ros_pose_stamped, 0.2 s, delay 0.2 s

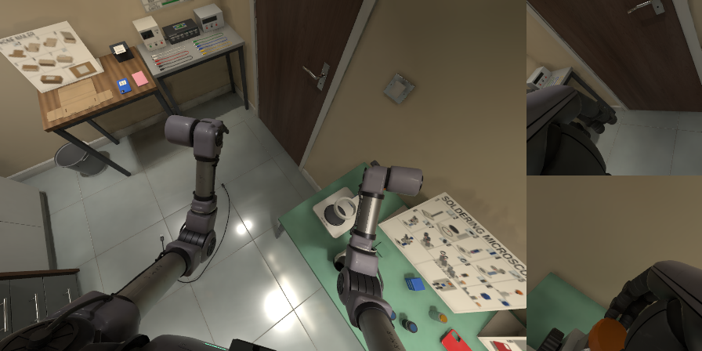R 572 -373 277, 0 1 -100, 69 -72 -1, 35, tips 15 21 124, 23 72 125, 5 72 125, -13 67 122, -32 67 109. L 566 262 352, 0 0 -100, -100 0 0, 96, tips 15 12 123, 26 -105 124, 5 -106 125, -16 -106 122, -40 -102 103. Base. Head 13 65. Camera 219 14 922, 40 9 -91, 23 -97 0
right_pose: {position: {x: 0.5724, y: -0.3734, z: 0.2768}, orientation: {x: -0.928, y: -0.373, z: -0.003, w: 0.004}}
right_gripper: {position: 0.0354}
right_thumb: {thumb_x: 0.0147, thumb_y: 0.0214, thumb_z: 0.1239}
right_index: {index_x: 0.0227, index_y: 0.0719, index_z: 0.1254}
right_middle: {middle_x: 0.0050, middle_y: 0.0718, middle_z: 0.1249}
right_ring: {ring_x: -0.0125, ring_y: 0.0668, ring_z: 0.1218}
right_little: {little_x: -0.0323, little_y: 0.0674, little_z: 0.1094}
left_pose: {position: {x: 0.5655, y: 0.2622, z: 0.3515}, orientation: {x: -0.707, y: 0.707, z: 0.000, w: 0.001}}
left_gripper: {position: 0.0960}
left_thumb: {thumb_x: 0.0150, thumb_y: 0.0120, thumb_z: 0.1231}
left_index: {index_x: 0.0259, index_y: -0.1054, index_z: 0.1244}
left_middle: {middle_x: 0.0050, middle_y: -0.1062, middle_z: 0.1253}
left_ring: {ring_x: -0.0161, ring_y: -0.1063, ring_z: 0.1217}
left_little: {little_x: -0.0397, little_y: -0.1020, little_z: 0.1032}
base: {forward: 0.0000, left: 0.0000, turn_left: 0.000}
head: {pan: 0.227, tilt: 1.142}

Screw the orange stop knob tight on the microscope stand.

right_pose: {position: {x: 0.5728, y: -0.3739, z: 0.2755}, orientation: {x: -0.999, y: 0.050, z: 0.001, w: 0.001}}
right_gripper: {position: 0.0203}
right_thumb: {thumb_x: 0.0164, thumb_y: 0.0387, thumb_z: 0.1199}
right_index: {index_x: 0.0217, index_y: 0.0632, index_z: 0.1235}
right_middle: {middle_x: 0.0050, middle_y: 0.0683, middle_z: 0.1241}
right_ring: {ring_x: -0.0127, ring_y: 0.0663, ring_z: 0.1219}
right_little: {little_x: -0.0327, little_y: 0.0671, little_z: 0.1094}
left_pose: {position: {x: 0.5654, y: 0.2617, z: 0.3514}, orientation: {x: -0.707, y: 0.707, z: -0.001, w: 0.000}}
base: {forward: 0.0000, left: 0.0002, turn_left: 0.000}
